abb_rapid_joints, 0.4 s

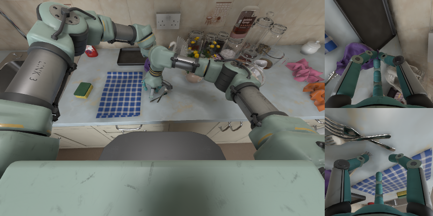R joints 71 9 -82 82 103 -97 -17, 509 62 943, 1 21 -98, -47 87 18, 53, tips 0 -35 147, 30 17 147, -30 18 147. L joints 98 8 -126 64 -123 50 69, 750 72 1019, 63 -1 -77, 77 10 63, 1, tips 0 4 146, 9 -6 147, -6 -9 144. Torso joints 465. Base. Head 0 60. Camera 95 0 1484, 50 0 -87, 0 -100 0
T_ROB_R: MoveAbsJ [71.0,8.8,-81.8,82.2,103.2,-96.6,-17.1], vmax, fine, tool0;
T_ROB_R: g_MoveTo 53.5;
T_ROB_R: Set_thumb [0.0,-35.0,146.9];
T_ROB_R: Set_index [30.1,17.1,146.6];
T_ROB_R: Set_middle [-29.8,17.6,146.9];
T_ROB_L: MoveAbsJ [97.5,8.0,-125.9,64.4,-123.0,49.8,68.6], vmax, fine, tool0;
T_ROB_L: g_MoveTo 1.5;
T_ROB_L: Set_thumb [0.0,4.4,146.5];
T_ROB_L: Set_index [8.6,-5.9,147.2];
T_ROB_L: Set_middle [-6.4,-9.4,143.5];
Set_torso [465.3];
Set_base [0.0,0.0,0.0];
Set_head [-0.1,59.9];

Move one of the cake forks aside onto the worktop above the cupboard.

T_ROB_R: MoveAbsJ [70.9,8.8,-81.8,82.1,103.1,-96.5,-17.1], vmax, fine, tool0;
T_ROB_R: Set_thumb [0.0,-35.3,146.6];
T_ROB_R: Set_index [30.4,16.5,146.5];
T_ROB_R: Set_middle [-29.7,17.6,147.0];
T_ROB_L: MoveAbsJ [96.5,12.8,-124.7,70.3,-133.8,50.6,78.7], vmax, fine, tool0;
T_ROB_L: g_MoveTo 44.6;
T_ROB_L: Set_thumb [0.0,-28.5,120.1];
T_ROB_L: Set_index [-31.0,18.2,105.6];
T_ROB_L: Set_middle [24.0,13.8,112.3];
Set_base [-0.1,0.0,0.0];
